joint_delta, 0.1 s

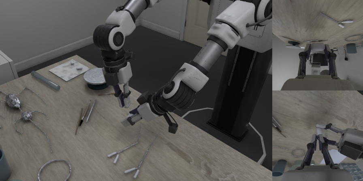R joints 109 -13 41 16 -70 -15, 715 -71 162, -6 18 -98, -36 91 19, 6. L joints 108 -16 62 -108 44 67, 711 -50 105, 20 -68 -71, 96 28 0, 43. Torso joints 614. Camera 1115 382 659, -57 -57 -60, -71 71 0

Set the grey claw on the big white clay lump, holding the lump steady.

R501497521514525551498 L491500478480518512498
